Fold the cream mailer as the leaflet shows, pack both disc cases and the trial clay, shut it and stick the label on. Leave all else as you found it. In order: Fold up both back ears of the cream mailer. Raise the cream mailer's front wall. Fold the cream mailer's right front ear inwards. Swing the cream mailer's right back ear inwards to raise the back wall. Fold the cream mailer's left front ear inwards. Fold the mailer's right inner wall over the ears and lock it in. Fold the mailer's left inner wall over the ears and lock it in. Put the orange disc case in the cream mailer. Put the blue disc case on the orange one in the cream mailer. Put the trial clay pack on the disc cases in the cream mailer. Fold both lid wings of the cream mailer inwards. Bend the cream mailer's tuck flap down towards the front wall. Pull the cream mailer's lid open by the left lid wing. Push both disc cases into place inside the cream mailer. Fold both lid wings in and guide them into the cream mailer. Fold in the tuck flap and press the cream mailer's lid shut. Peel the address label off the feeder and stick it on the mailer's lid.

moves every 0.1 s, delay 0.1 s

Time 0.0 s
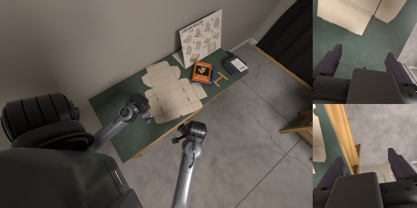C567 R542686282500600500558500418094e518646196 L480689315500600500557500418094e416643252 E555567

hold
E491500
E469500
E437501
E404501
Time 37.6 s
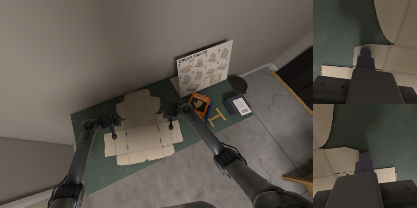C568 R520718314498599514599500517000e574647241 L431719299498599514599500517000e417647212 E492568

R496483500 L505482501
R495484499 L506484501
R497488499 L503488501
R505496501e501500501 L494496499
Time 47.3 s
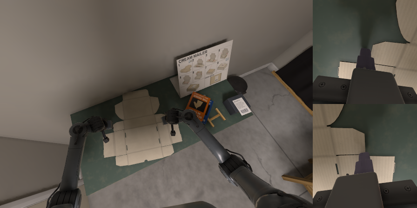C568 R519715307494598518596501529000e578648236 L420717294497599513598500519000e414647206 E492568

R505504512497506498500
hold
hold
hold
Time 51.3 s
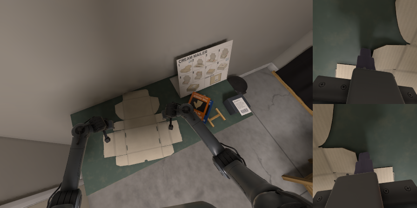C568 R519720313498599513598500520000e574647242 L421720295497599514598500519000e414647206 E492568

R494502499 L506503501
R494496499 L506496502
R493491498 L508491502
R490487498 L510487502
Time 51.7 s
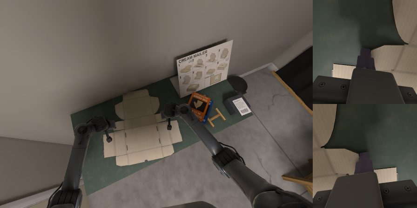C568 R517719313498599513598499519000e573647242 L423719295497599513598501519000e415648207 E492568

R487484497 L512484502
R484483496 L516483503
R481484496 L519484504
R477486495 L523486505
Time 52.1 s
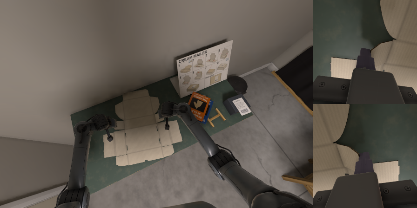C568 R512711312498599514598499519000e567648240 L428711296497599514598500519000e423650208 E492568

R474489494 L526489505e519503509
R474492494 L526492505
R472497495 L527496506
R472503494 L528502506
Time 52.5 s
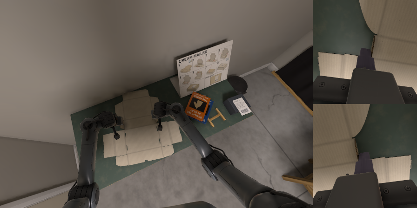C568 R500708310498599513598500520000e560648241 L440708298497599514598500519000e430650211 E492568

R473508494 L528509506
R475515495 L525516505
R479520496e496493517 L521520504
R485521497 L515520503
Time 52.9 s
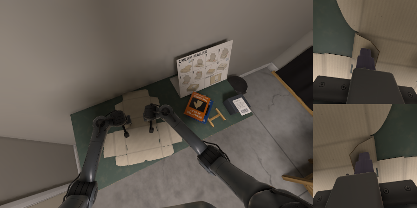C568 R489714308498599513598499519000e557646247 L451714300497599514598500520000e426649215 E492568

R492518499 L510518502
R496510499 L504510500
R499502499
R502493500 L498492499
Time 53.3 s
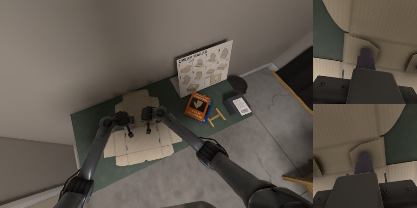C568 R487719307498599514598499519000e556644249 L454719301497599514598500519000e423648217 E492568

R505485501 L495485499
R507482501 L494482499
R506482501 L493482499
R507478501 L493480499
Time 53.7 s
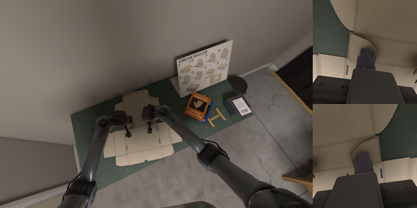C568 R490712308497599513598500520000e557646246 L451711300498599514598500519000e428650214 E492568

R508475500500499500500 L494478498
R510476492500496499500 L499478493
R511480484499492499500 L503481487
R512489475499487498500 L511490478501500501500
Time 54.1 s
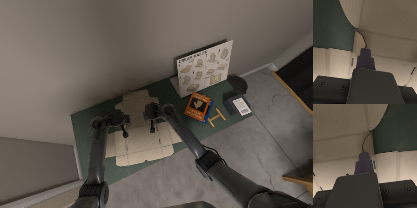C568 R494701304497599513597500526000e553649236 L450702297498599514598499519000e442652210 E492568

R511497468499483497500 L518499474502500501540
R509502465499482497500 L520508473502500501540
R509503467499482497500 L520515476502500501540
R508504470498482497500 L517524481502500500540
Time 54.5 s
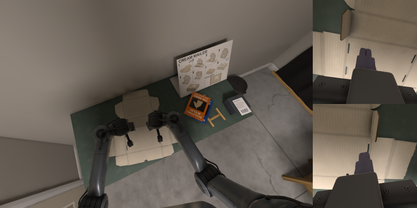C568 R499701290498599511586496551000e554651223 L459705286496598517598501519014e433652200 E492568

R505506472498482498500 L514530483502500500540
R504508474498482499500 L509529486502500500540
R505508475498482498500e510501483 L508523490502500499537
R505508475499482498500 L504513495
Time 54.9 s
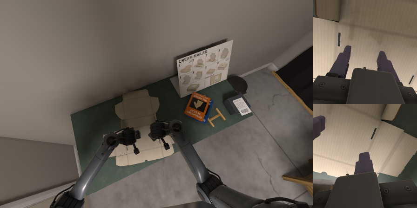C568 R500703279497600508571496570000e554652216 L463715280495598520598501519065e415648203 E492568

R504508474499482498500
R504508474498482498500e511501486
R503508474498482499500
R504508474498482499500
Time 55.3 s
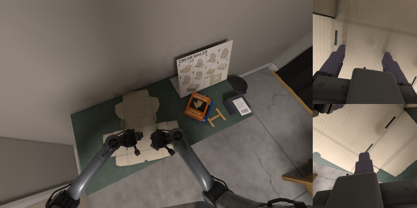C568 R502707268499600506549496587000e560652209 L464718279496598520598500519080e411646204 E492568

R502508475499482499500e514500492
R499509475499482499500e517500496
R498510474498482499500e513499501
R495510474498482499500e510499505
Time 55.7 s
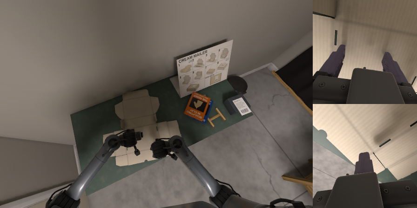C568 R502711255499600503519497598000e568652206 L464717279496598520598500519080e411646204 E492568

R493510474499482499500e512500508
R493510473499482499500e513500509
R493511473498483500500e510500511
R494509478499485500500
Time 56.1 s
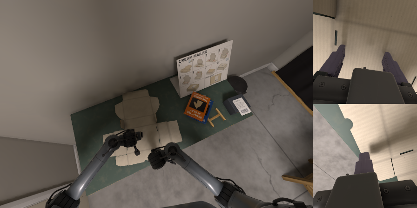C568 R500715244500600501495499600000e572652209 L464718279496598520598500519080e411646204 E492568

R496506484499488500500
R498504491499494500500
hold
hold
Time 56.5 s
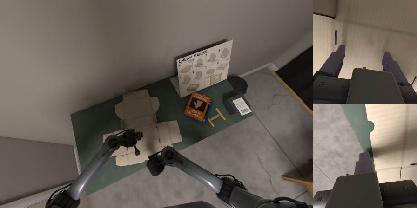C568 R498718238500600500481500598000e574652214 L464718279496598520598500519080e411646204 E492568

R500499500500500500500
hold
R499501500 L500501500
R499505500 L500504500
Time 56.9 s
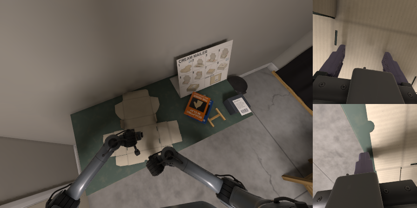C568 R498718238500600500481500598000e574652213 L464718279496598520598500519080e411646204 E492568

R499509501 L500506499
R500511501 L501509499
R500511502 L501511499
R500507503 L500510499
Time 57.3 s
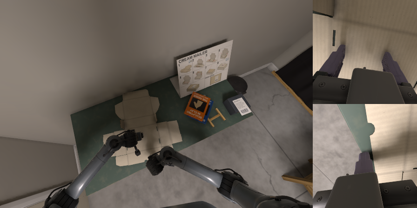C568 R498722239500600500481500598000e576651221 L464721279496598521598500519080e410646205 E492568

R500503505 L500510500
R499503508
R499502511
R498502513 L500510499
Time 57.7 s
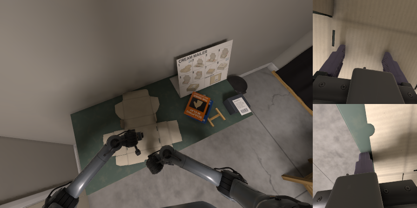C568 R498722240500600499480501598000e575652220 L464721279496598520598500519080e410646206 E492568

R498502512
hold
hold
R498500509
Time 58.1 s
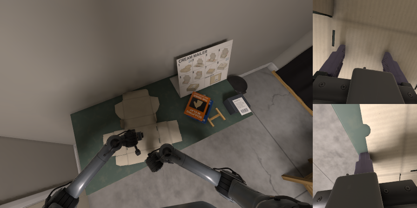C568 R497722241500600499480501598000e574652220 L464721279495598520598500519080e410646206 E492568

R498497509
R498492510
R497486511
R497481513
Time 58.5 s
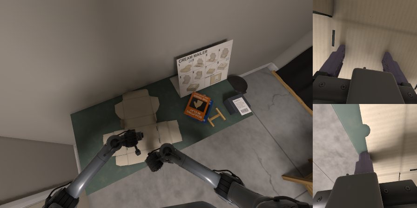C568 R497720241501600498480502598000e573652218 L464721279495598520598500520080e410646206 E492568

R496478515
R497480515e489499477
R497483515e496499486
R497489512e499500497
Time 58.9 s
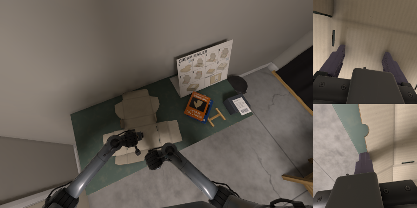C568 R497713243501600498480502598000e566652206 L464721279495598520598500520080e410646206 E492568

R499495508e504500504
R503501500
R508506493
R511511488
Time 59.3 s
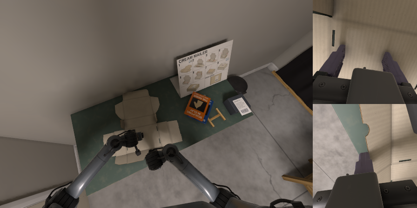C568 R498713243500600500481500598000e569652205 L464721279496598520598500520080e410646205 E492568

R510513485
R506509491
hold
R500500499
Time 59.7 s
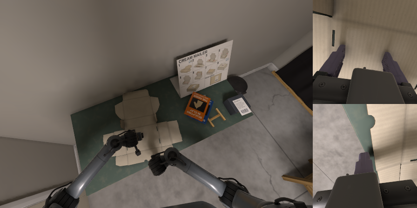C568 R500717239500600500481500598000e577652210 L464721279496598520598500520080e411646205 E492568

hold
R501500499
hold
R502500499
R502500499
hold
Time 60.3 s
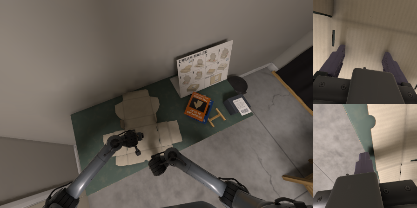C568 R501717239500600500481500598000e577652210 L464721279496598520598500520080e411646205 E492568

hold
R500505500
R500509501
R501510504
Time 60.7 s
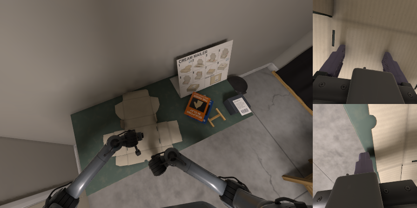C568 R501718239500600500481500598000e577652212 L464721279496598520598500520080e411646205 E492568

R500510505
R500507506
R500503505
R500501502
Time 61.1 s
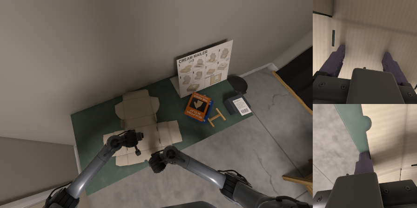C568 R500722241500600500481500598000e578651218 L464721279496598520598500520080e411646205 E492568

R500499501
R500495502
R499490504
R499486507
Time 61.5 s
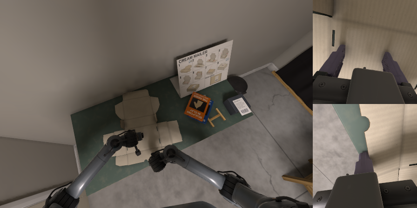C568 R500720242500600500480500598000e576652215 L464721279496598520598500520080e410646205 E492568

R498483510
R497482514
R496483518
R495485523
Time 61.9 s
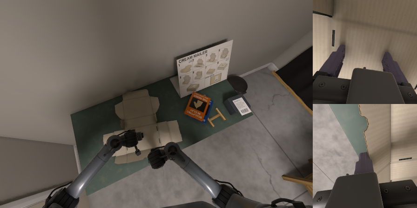C568 R500713246500600500481501598000e570652207 L464721279496598520598500520080e410646206 E492568

R495489527
R494495530
R495502531
R495508530
